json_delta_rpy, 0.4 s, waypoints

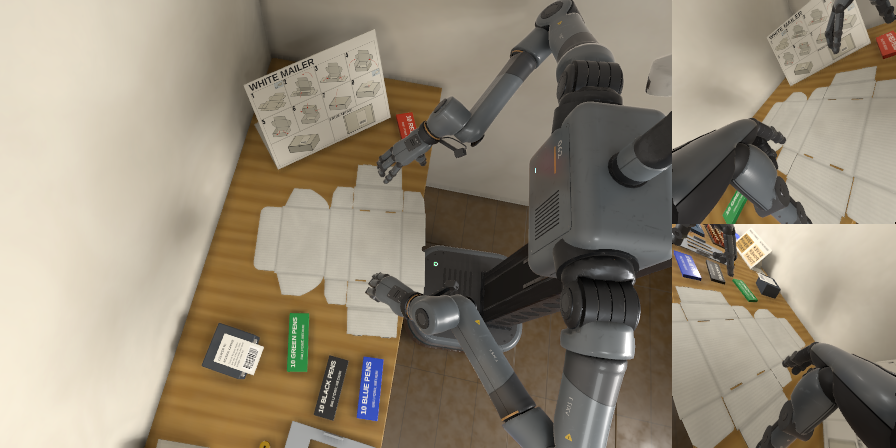R 387 -178 167, -1 0 -100, 87 50 -1, 96, tips 17 -13 122, 29 106 123, 6 107 125, -18 107 121. L 386 180 166, -1 -1 -100, -87 50 0, 80, tips 17 13 122, 29 -105 124, 6 -62 109, -14 -64 115. Base. Camera 487 405 1309, 6 -33 -94, -99 -15 -1

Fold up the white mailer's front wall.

{"right": {"position": {"x": 0.0, "y": 0.3, "z": 0.1}, "index": {"index_x": 0.0, "index_y": -0.1, "index_z": 0.0}, "ring": {"ring_x": 0.0, "ring_y": -0.1, "ring_z": 0.0}}, "left": {"grip": 0.74, "thumb": {"thumb_x": -0.1, "thumb_y": 0.0, "thumb_z": 0.0}, "index": {"index_x": 0.1, "index_y": -0.1, "index_z": -0.3}, "middle": {"middle_x": 0.0, "middle_y": 18.1, "middle_z": -33.9}, "ring": {"ring_x": 1.0, "ring_y": 24.1, "ring_z": -45.2}}, "base": {"forward": -0.2, "left": 0.0, "turn_left": 0.0}}
